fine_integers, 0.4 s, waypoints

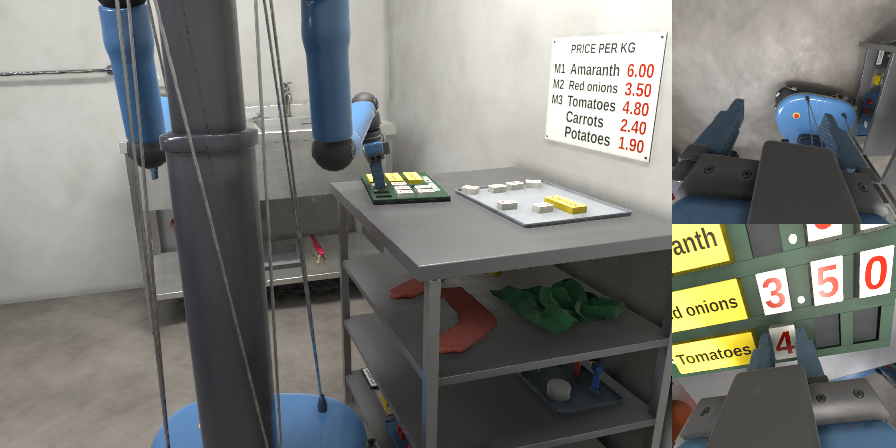R 410 -329 856, 2 -18 -98, -99 -11 0, 29. L 449 294 883, 0 0 -100, 0 -100 0, 94. Base. Camera -1142 -297 1216, 95 6 -30, 5 -100 -3
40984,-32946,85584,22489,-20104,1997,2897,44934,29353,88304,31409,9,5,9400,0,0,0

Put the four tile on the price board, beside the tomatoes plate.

41000,-32957,85463,22492,-20103,1972,4396,44963,29327,88285,31412,8,1,9400,-7,1,5
